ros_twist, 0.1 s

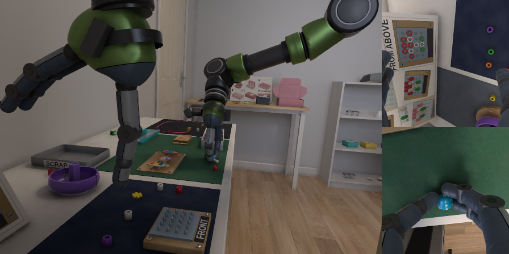R 349 -188 19, 0 1 -100, -2 -100 -1, 9, tips 0 -17 145, 12 4 145, -12 15 146. L 451 266 162, 50 0 -87, -87 0 -50, 126, tips 0 75 145, 12 -74 147, -12 -74 147. Base. Camera 257 520 233, 21 -96 -19, -97 -22 4

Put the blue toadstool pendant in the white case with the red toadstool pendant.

right_twist: {linear: {x: 0.000, y: 0.000, z: 0.040}, angular: {x: 0.00, y: 0.00, z: 0.00}}
right_gripper: {position: 0.000}
right_thumb: {thumb_x: 0.000, thumb_y: 0.000, thumb_z: 0.000}
right_index: {index_x: 0.000, index_y: 0.000, index_z: 0.000}
right_middle: {middle_x: 0.000, middle_y: 0.000, middle_z: 0.000}
left_twist: {linear: {x: 0.000, y: 0.000, z: 0.000}, angular: {x: 0.00, y: 0.00, z: 0.00}}
left_gripper: {position: 0.126}
left_thumb: {thumb_x: 0.000, thumb_y: 0.000, thumb_z: 0.000}
left_index: {index_x: 0.000, index_y: 0.000, index_z: 0.000}
left_middle: {middle_x: 0.000, middle_y: 0.000, middle_z: 0.000}
cmd_vel: {linear: {x: 0.000, y: 0.000}, angular: {z: 0.00}}
